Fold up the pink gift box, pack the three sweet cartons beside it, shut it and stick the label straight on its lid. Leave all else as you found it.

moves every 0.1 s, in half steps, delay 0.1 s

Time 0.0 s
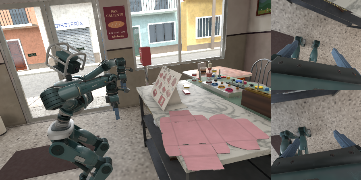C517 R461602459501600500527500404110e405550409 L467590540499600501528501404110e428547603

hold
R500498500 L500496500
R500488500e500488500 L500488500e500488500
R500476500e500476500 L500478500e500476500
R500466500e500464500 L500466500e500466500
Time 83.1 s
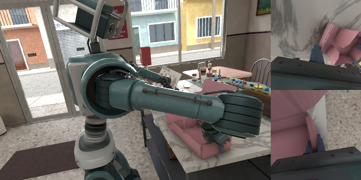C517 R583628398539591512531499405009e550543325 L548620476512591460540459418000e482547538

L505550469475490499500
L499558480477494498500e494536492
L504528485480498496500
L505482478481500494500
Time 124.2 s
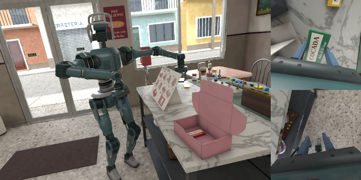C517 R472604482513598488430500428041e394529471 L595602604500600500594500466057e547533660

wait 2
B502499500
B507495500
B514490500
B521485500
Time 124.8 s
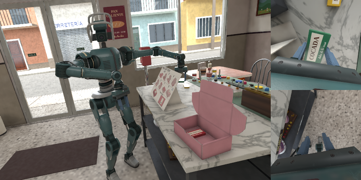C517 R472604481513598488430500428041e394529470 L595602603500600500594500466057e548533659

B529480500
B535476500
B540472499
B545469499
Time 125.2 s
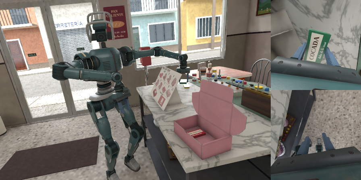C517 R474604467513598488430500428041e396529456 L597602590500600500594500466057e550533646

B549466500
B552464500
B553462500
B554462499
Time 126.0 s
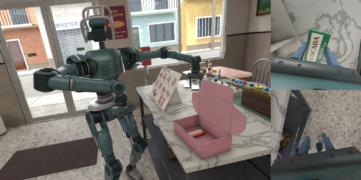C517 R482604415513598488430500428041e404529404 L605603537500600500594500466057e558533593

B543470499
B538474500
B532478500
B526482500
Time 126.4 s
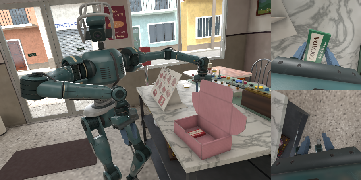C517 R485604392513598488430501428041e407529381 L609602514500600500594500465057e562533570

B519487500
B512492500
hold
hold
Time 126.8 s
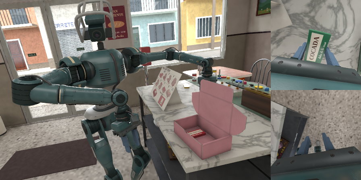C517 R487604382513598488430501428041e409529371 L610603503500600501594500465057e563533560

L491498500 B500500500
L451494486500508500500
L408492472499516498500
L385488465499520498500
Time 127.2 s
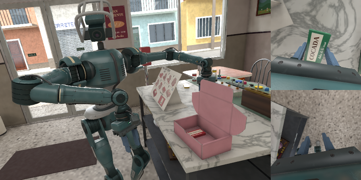C517 R487604382513598488430500428041e409529371 L607602502500600500593500464057e563533561

L381488467499520498500
L381490463498520501500
L383490457498522501500
L388490448500522500500
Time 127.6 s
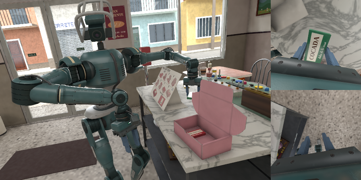C517 R487604382513598488430500428041e409529371 L582600495501600499587498450057e560533566

L393492437500524500500e527496451
L403498421499526503500e535494422
L421500407500526504500e539496398
L448502394502528504500e536498379
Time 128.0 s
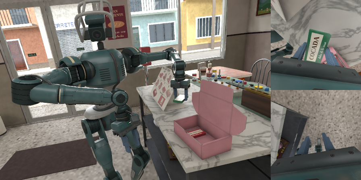C517 R487604382513598488430500428041e409529371 L560599482501600499577498436057e565533556

L476504385501528502500
L503506380500530500500
L521508380500530500500
L535508382500528500500
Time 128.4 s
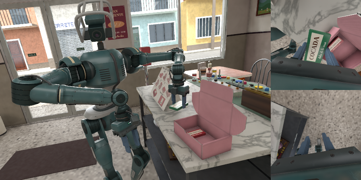C517 R487604382513598488430500428041e409529371 L554600458500600500562500421057e570533530

L543510383499528498500
L546510386499528498500
L548512389498528501500
L550514393498526501500
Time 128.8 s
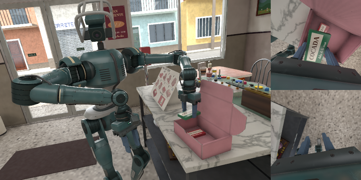C517 R487604382513598488430500428041e409529371 L561602433500600501544501410057e568535507

L548518403499524498500
L538538441499516498500
L528560484
L521578505
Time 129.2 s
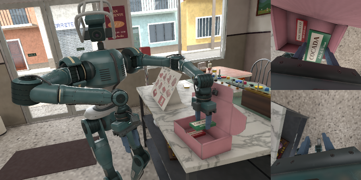C517 R487604381513598488430500428041e409529371 L570607414500600501529501404057e559540487

L512580505
L503572501
L503558501
L501546502
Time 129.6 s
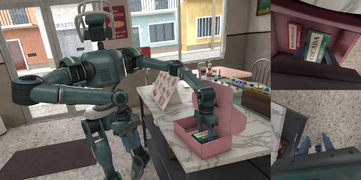C517 R487604382513598488430500428041e409529371 L573623415500600500529500404057e556548485

L501536502
L500520500
hold
hold
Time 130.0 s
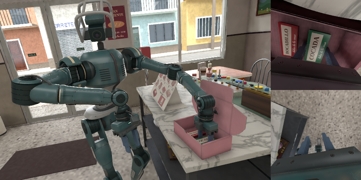C517 R487604382513598488430500428041e409529371 L573631415500600500529500404057e554552484

L500498500
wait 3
L500498500
hold
hold
L501500502500500500516
hold
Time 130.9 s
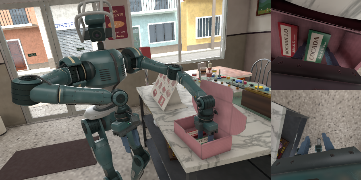C517 R487604382513598488430500428041e409529371 L573631415500600500529500404058e554552484

L500500500
hold
L497480499
L497442499
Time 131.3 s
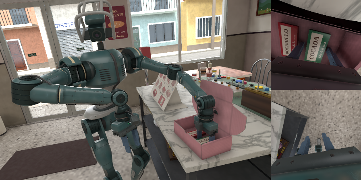C517 R487604382513598488430500428041e409529371 L573631415500600500529500404073e554552484

L496406502
L492384506500498500500
L486382522500494500500e533430535
L482390549502490499500
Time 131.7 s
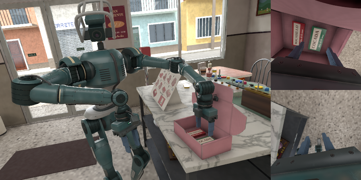C517 R487604382513598488430500428041e409529371 L571610416501600500530499404073e559543488

L479408580504486498500
L477422598504482498500
L480430608503478496500
L482434612503478496500
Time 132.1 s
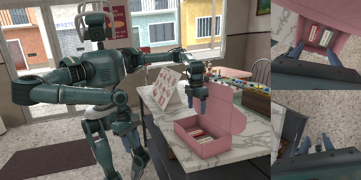C517 R487604382513598488430500428041e409529371 L567591433502600501540500408073e567531504

L485438614504478498500
L493442617504476498500
L506452620504474498500
L518464623505474497500
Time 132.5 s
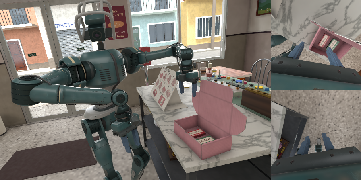C517 R487604382513598488430500428041e409529371 L564578457505600503555500416073e570525527

L534482624506472499500
L550500620506472499500
L563516614506472499500
L569528609506474499500
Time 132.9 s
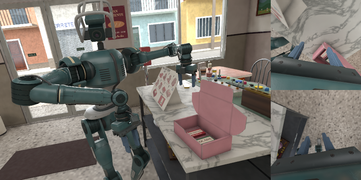C517 R487604382513598488430500428041e409529371 L572575482505600507570501429073e567526550

L572534605506474499500
L571538603506474499500
L571540603504476500500
L570542601504476498500
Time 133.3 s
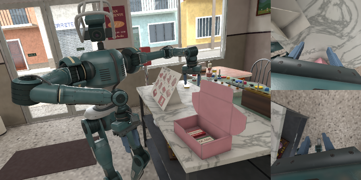C517 R487604382513598488430500428041e409529371 L587583504504599512582504443073e560530566

L568544602505476497500
L566546601505476497500
L562548603503478496500
L561548606503478496500
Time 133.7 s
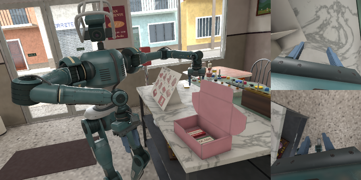C517 R487604382513598488430500428041e409529371 L601592526502599515591504459073e554533575

L559548607504478496500
L559548605504478496500
L556548604503478496500
L556548604503478496500
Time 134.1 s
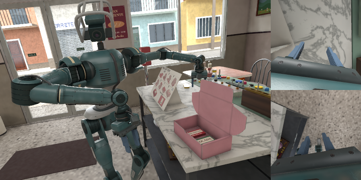C517 R487604382513598488430500428041e409529371 L614602549502598518597503474073e551533579

L556548604502478495500
L556550604504478496500
L544538581503482496500
L523518538
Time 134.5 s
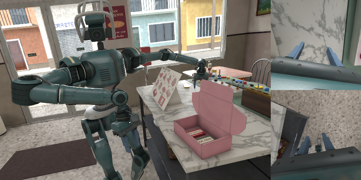C517 R487604382513598488430500428041e409529371 L625613571501598521600501490073e554535575

hold
L501500497
hold
hold
hold
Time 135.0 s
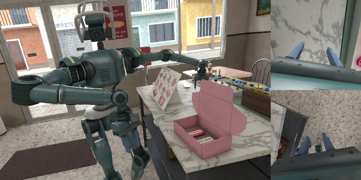C517 R487604382513598488430500428041e409529371 L627614574502598521600500492073e556536573

hold
L499502498
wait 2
L499500498
hold
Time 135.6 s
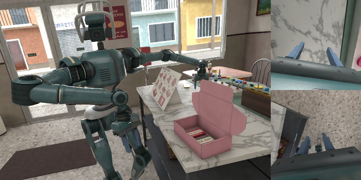C517 R487604382513598488430500428041e409529371 L627614574502598521600500492073e556536573

hold
B496503499
B488508498
B478513496
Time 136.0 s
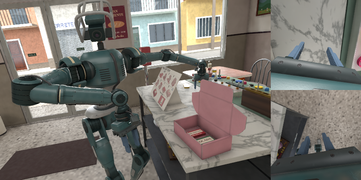C517 R487604382513598488430501429041e409529371 L627614574502598521600500492073e556536573

B470518495
B462524493
B456528492
B450531491
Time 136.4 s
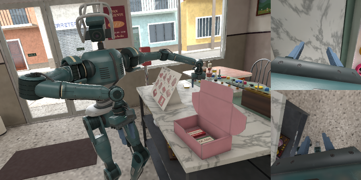C517 R481604397513598488429501430041e404529385 L625614587502598521600500490073e554536585

B446534491
B443536490
B442537489
B442537489
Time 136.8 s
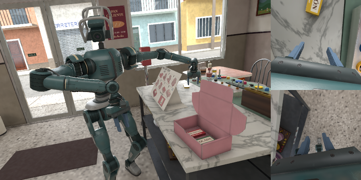C517 R473604423512598487427500432041e396529412 L622614608503598520599500488073e551536608

B443537490
B445535490
B448532491
B454529492
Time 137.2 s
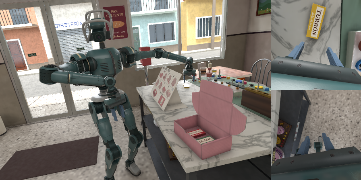C517 R466604451512598487425500434041e388529442 L620614631503598520599500484073e549536633

B460525493
B467521494
B475516495
B484510497
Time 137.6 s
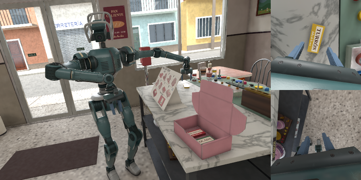C517 R461604469512598487423500436041e383529464 L619614647504598520598500483073e548536651

B493504498
hold
hold
hold
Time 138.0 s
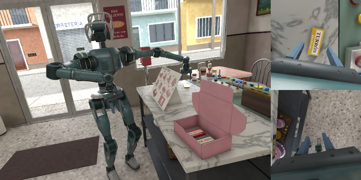C517 R460604472512598487423500436041e381529469 L619614648504598520598500482073e548536655

hold
hold
hold
L501528502500500500494
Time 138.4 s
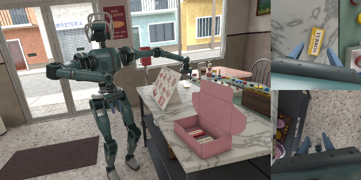C517 R460604472512598487423500436041e381529469 L619614648504598520598500482073e548536655

L502556504
L504570503
L503566501
L500552500
